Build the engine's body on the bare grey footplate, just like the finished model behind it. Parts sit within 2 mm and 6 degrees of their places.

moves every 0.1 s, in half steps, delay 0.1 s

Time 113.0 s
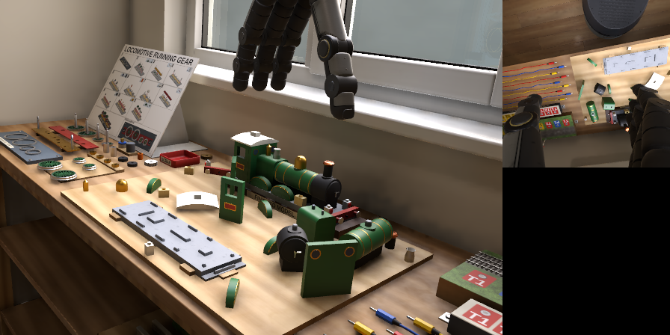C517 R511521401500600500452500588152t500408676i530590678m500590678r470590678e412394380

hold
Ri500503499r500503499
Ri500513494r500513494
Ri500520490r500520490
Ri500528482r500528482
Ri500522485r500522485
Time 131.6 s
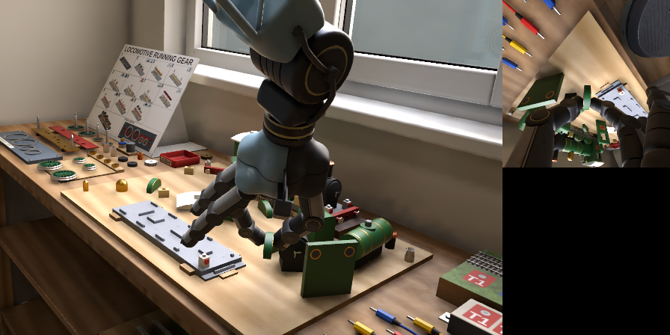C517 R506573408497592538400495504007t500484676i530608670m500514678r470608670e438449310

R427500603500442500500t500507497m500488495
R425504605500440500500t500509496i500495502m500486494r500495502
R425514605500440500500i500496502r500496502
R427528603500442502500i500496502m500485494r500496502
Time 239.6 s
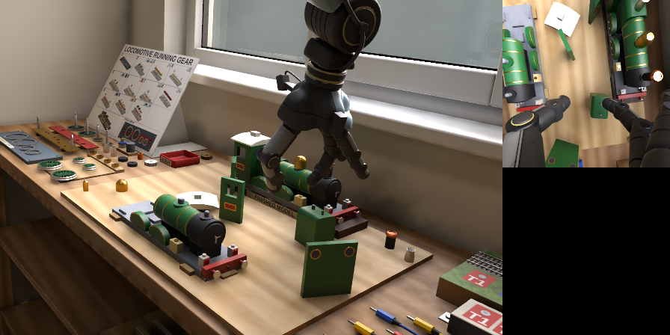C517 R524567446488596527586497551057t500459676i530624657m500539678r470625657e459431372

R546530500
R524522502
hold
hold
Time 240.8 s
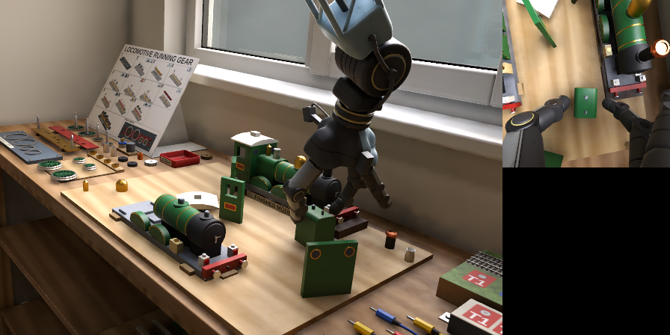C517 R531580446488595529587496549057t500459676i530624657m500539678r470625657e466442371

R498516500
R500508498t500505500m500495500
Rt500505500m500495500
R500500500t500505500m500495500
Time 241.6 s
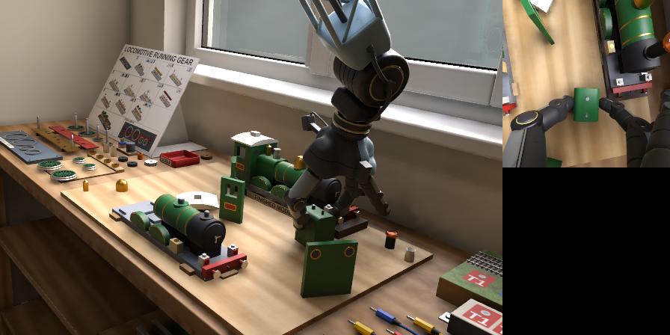C517 R531583446488595529587496549041t500466676i530623658m500530678r470624658e468443372

R500482500i500492506m500483495r500491507
R498456500i500492506r500492506
R496432500500496500500t500511497i500492506m500485496r500492506e476466492
R486414502500482500500t500510498i500492505m500486497r500492505e472462488
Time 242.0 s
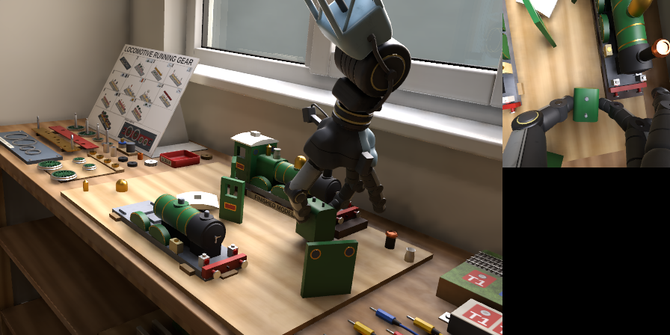C517 R531575446488595529586496550038t500467676i530613666m500529677r470613666e465439371

R474414504500466500500t500509498i500492505m500487497r500492505e474466488
R458430508500444500500t500508498i500492505m500488497r500494504e482478494
R446450510498426500500t500507498i500492505m500489497r500493504e494492498
R436476511498414502500t500506498i500492504m500490497
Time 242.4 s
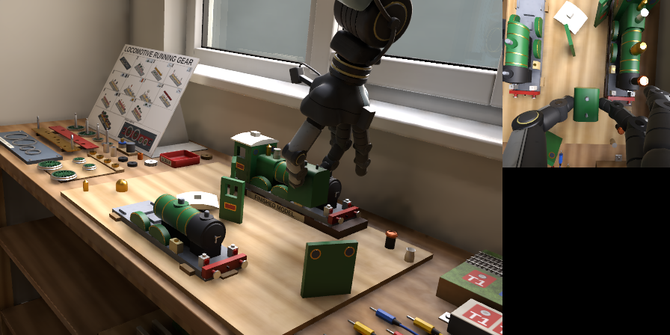C517 R524562447481595525569495572039t500468676i530605672m500530678r470606671e461434369

R432490513498408502500t500506499i500494503m500491498r500497502
R428500513500406502500i500496502r500497501
R430500513500406502500t500506499i500496502
R428500513498406502500r500499500e508508520
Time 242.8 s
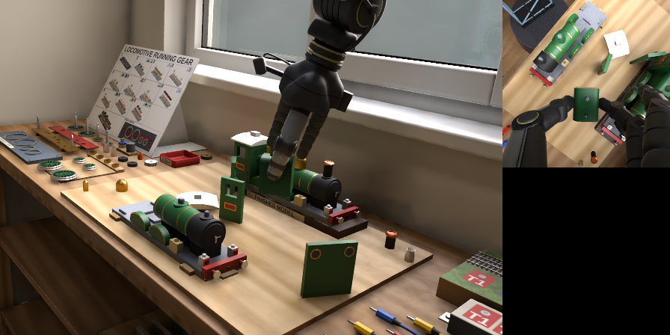C517 R509560449470595506505495600039t500467676i530597676m500530678r470599675e462435372

R428500515498406502500t500505499m500492498r500497501
R426500515498406500500i500500499
R428500513498406500500i500502499m500493498r500498501
R426500511498406500500i500503498r500501500e496488522
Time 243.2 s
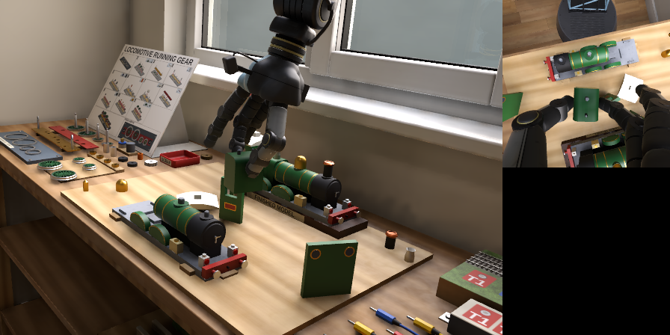C517 R496560452473595488450496587039t500467676i530595676m500530678r470597675e462435375

R426500513498406502500i500504498r500502499e496490518
R426500511500408502500r500502499e492486516
R426500511500408502500e486482518
R424500511500408500500e486480514
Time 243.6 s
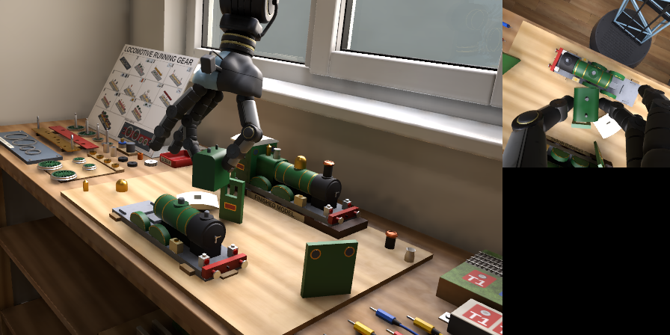C517 R482560454486595474408497538040t500467676i530598674m500530678r470599675e460432379

R424500509498406500500e486480512
R426498509500408500500e484480508
R428502509500412502500e486484506
R436512507500422502500e492492504
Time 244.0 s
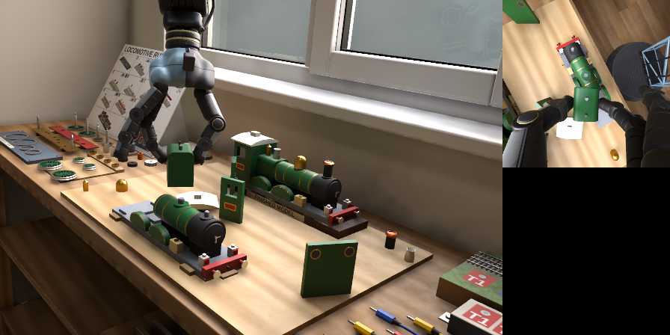C517 R467560456506595471404498474040t500467676i530599674m500530678r470599674e457428381

R446526506500434502500e502502508
R464546504500454502500e518520514
R480560502500474502500e530534522
R492568500500490502500e536542524
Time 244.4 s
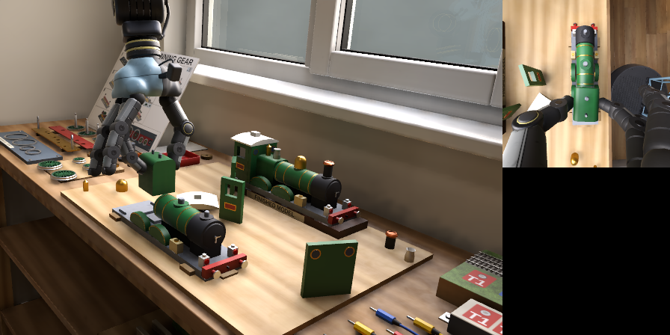C517 R457568457517595475423497436040t500467676i530599674m500530678r470599674e459430385

R496560500e532538522
R500540500e522528514
R500522500i500499501r500499500e510516508
R500508500e504506502
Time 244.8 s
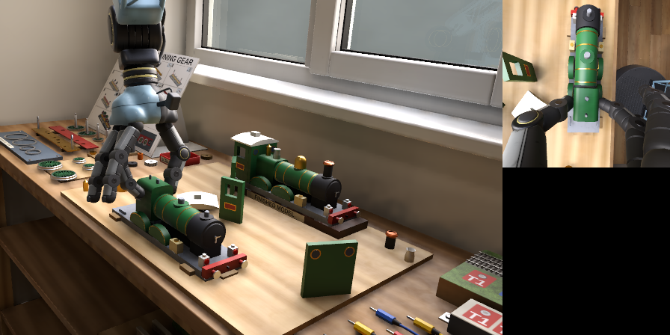C517 R457577457517595475424496435040t500467676i530599674m500530678r470599674e464435388

hold
hold
hold
R502500498498498496500
R502500498496498492500
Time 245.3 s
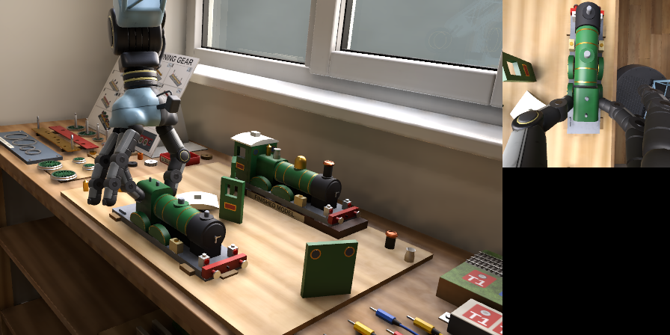C517 R457578457517595475424497435040t500467676i530598675m500530678r470598674e464436389

R502502498496500492500
R502504498496500492500
R502506496
R500504500498500498500
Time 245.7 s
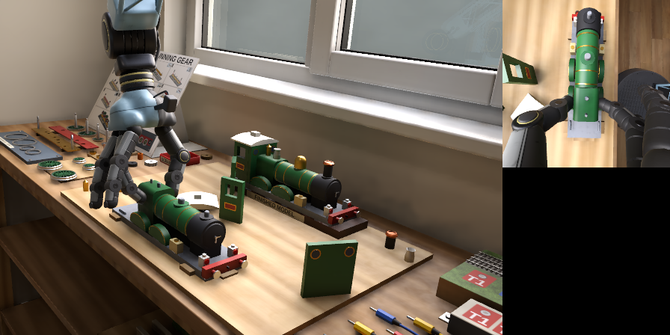C517 R457579456522594473425499434040t500467676i530598675m500530678r470598674e464435393

R500504500
hold
hold
R500500500
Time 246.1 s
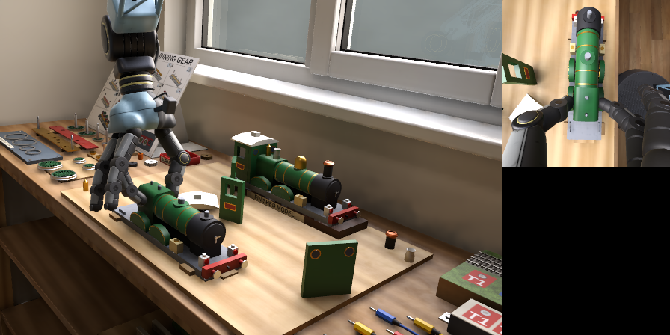C517 R457579456522594472424499435040t500467676i530598675m500530678r470598674e464436393

Rm500492498
hold
Rr500499501
R500500500t500503499m500496499
R500502500t500501500m500499500r500500499
R500504500t500499500m500501500r500500499
hold
Rt500498500m500501500r500501500
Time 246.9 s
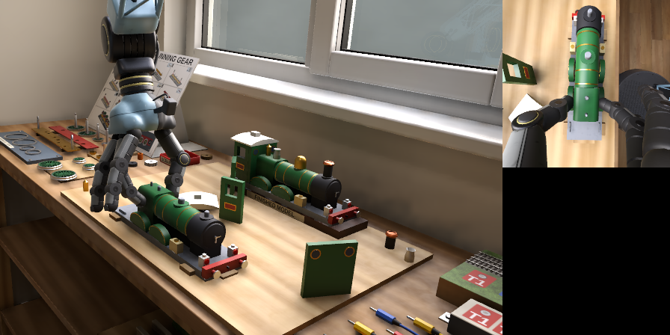C517 R457580456522593472424499435043t500465676i530598675m500532678r470598674e464436394

Rm500501500
Rt500494500i500502499m500505500r500502500
Rt500494500i500514492m500506500r500512493
Ri500518489r500516490
Rt500498500i500518488r500516490
Ri500514490r500512491
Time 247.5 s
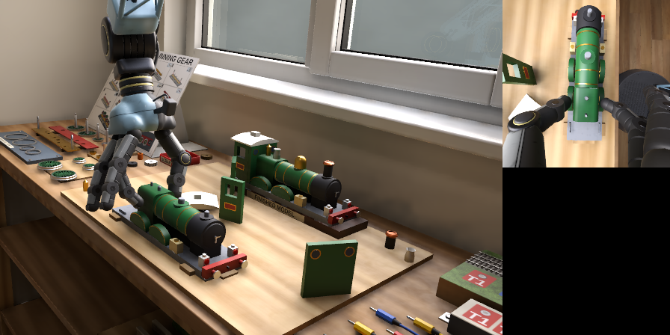C517 R457580456522593472424499435054t500460676i530612667m500537678r470610667e464436394

R500498500i500510492r500509493
R500490500r500508494
R504480500t500502500i500502498m500498500r500506495
R518462498502502502500m500496499r500503498e484480470
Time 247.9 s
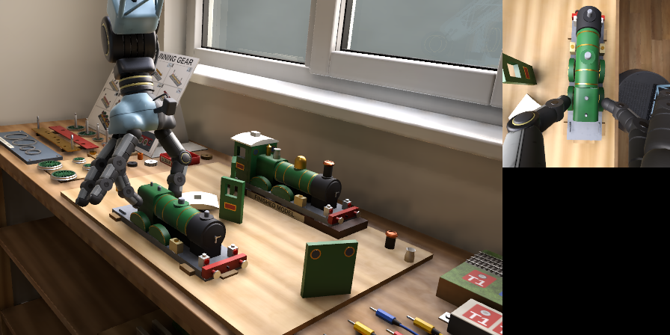C517 R457579456522593472424499435054t500460676i530621660m500538678r470623658e463435393

R536448496502504502500t500506499i500501499m500491498r500497503e480476454
R566454493504508506500t500503500i500504497m500497500r500501500e486486442
R594472493506510508500t500505500m500496501e501504438
R622490491510514508500t500504500m500497501e515526438
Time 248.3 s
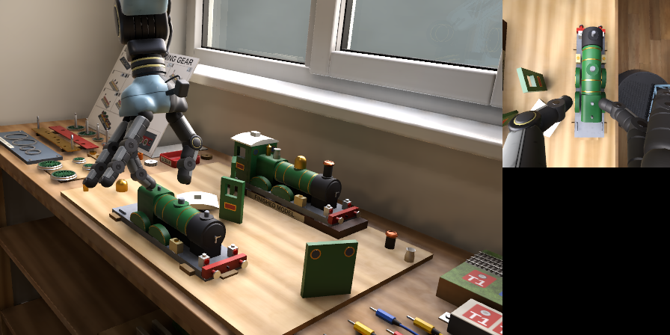C517 R467570456519595473422498437045t500464676i530622659m500532678r470623658e461432382

R634496489510514508500t500505500m500495500e520536442
R638498489512514508500t500505500m500495500e524544448
R640500489512514508500t500505500e526550456
R640502487512516506500i500499501m500495499r500501499e528554464
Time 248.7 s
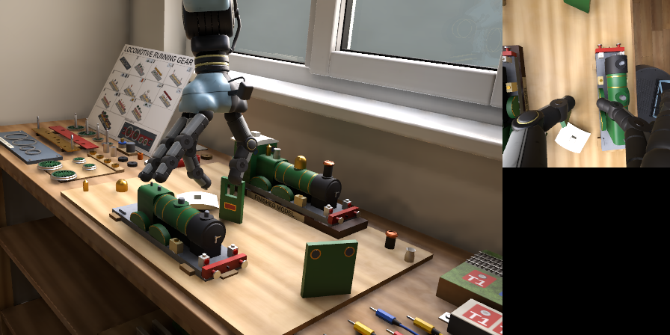C517 R490569454511597478417497444036t500468676i530625657m500528678r470624658e465438374

R638500489512516506500t500501500i500501500m500499500e528556474
R640500489512516506500t500501500e530558482
R640500489512514504500r500502498e532562490
R638502489512514504500e532564498
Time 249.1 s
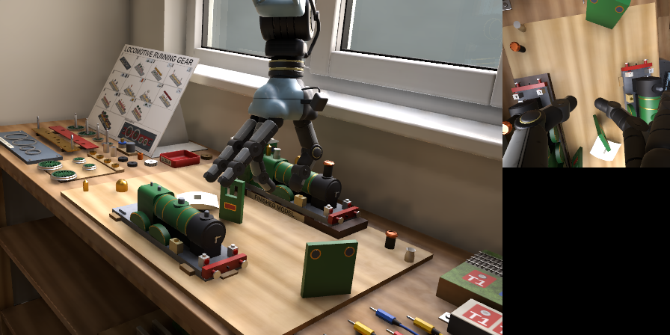C517 R518569452503599485412496453030t500471676i530625656m500525678r470623659e471450368

R638506491512514504500e534572508
R636522491512514504500e538582518
R632540491512514502500r500503497e540590526
R612552493510512502500
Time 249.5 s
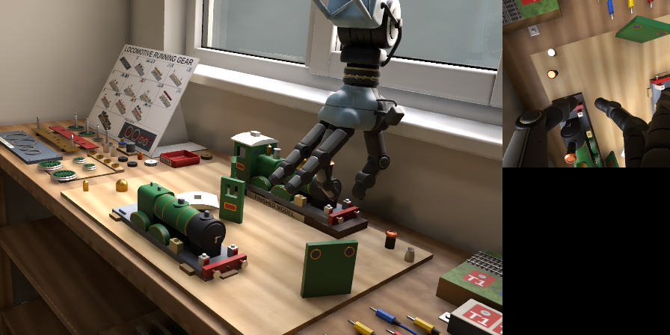C517 R549572449496600494407494463030t500472676i530624657m500526678r470623659e480470371

R586554495508510500500
R554542498
R528526500502504498500
R508510504
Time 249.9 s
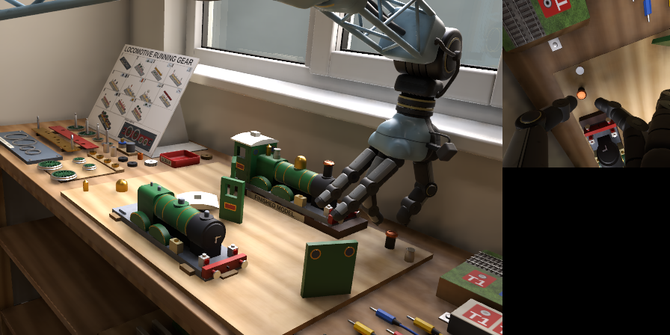C517 R564581447494600499405494468030t500472676i530624658m500526678r470622659e483480375

R500504504500500498500
hold
hold
hold
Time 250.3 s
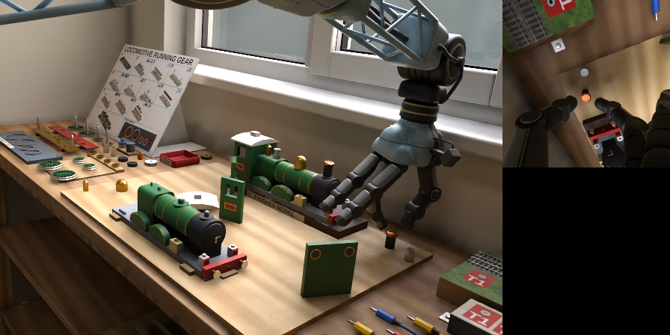C517 R565582448495600499405495469030t500472676i530624658m500526678r470622659e484481376

R500508500
R498518500
R498526502
R500528502
